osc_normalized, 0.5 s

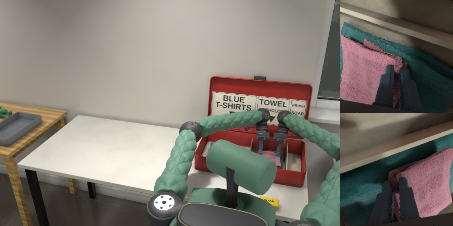R 913 -140 67, -42 7 -90, -91 -1 42, 10. L 912 -43 66, -42 -8 -90, 91 1 -42, 8. Base. Camera -812 -110 1146, 84 30 -44, 33 -95 -3

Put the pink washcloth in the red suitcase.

[0.003, -0.005, 0.018, 0.000, 0.000, 0.000, 0.46, 0.012, -0.009, 0.018, 0.001, 0.003, -0.013, 0.45, 0.000, 0.000, 0.000]
